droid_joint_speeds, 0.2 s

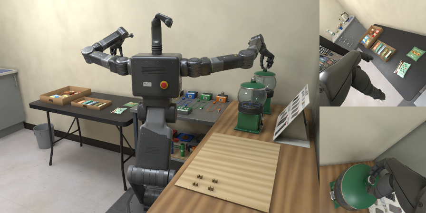R joints 104 70 -86 56 59 -80 43, 478 -700 343, -1 0 -100, 51 -86 0, 31, tips 14 23 124, 24 69 125, 6 70 125, -10 40 58, -22 40 53. L joints 109 68 -79 106 65 -115 82, 427 428 404, 0 0 -100, -54 -84 0, 96, tips 15 12 123, 24 -104 125, 6 -106 125, -10 -40 66, -21 -39 60. Torso joints 387. Base. Camera -1524 -365 718, 92 21 -33, 22 -98 -2

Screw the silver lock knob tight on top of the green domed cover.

[-0.13, 0.12, 0.35, -0.37, 1.01, 0.43, -2.25, 0.64, 0.000, 0.000, 0.000, 0.000, 0.000, 0.000, 0.000, 0.000, 0.000, 0.000, 0.000, 0.017, 0.002, -0.002, 0.011, 0.00, 0.00, 0.00, 0.00, 0.00, 0.00, 0.00, 0.00, 0.000, 0.000, 0.000, 0.000, 0.000, 0.000, 0.000, 0.000, 0.000, 0.000, 0.000, 0.000, 0.000, 0.000, 0.000, 0.000, 0.000, 0.000, 0.00]
